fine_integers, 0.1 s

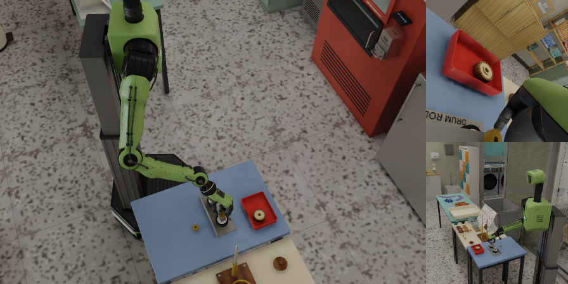R 364 -462 84, -6 -36 -93, 99 -16 0, 17, tips 14 25 124, 15 70 125, 7 43 68, -10 41 61. Base. Camera 302 -1341 1882, 1 57 -82, 100 -2 0
36388,-46179,8355,21886,18653,-4128,1695,1430,2453,12391,1470,6954,12474,661,4343,6837,-989,4118,6053,0,0,0

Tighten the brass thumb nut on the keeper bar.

36398,-46309,8310,23216,17756,-3714,1735,1442,2417,12395,1476,6865,12524,661,4343,7037,-989,4018,6553,9,-2,2
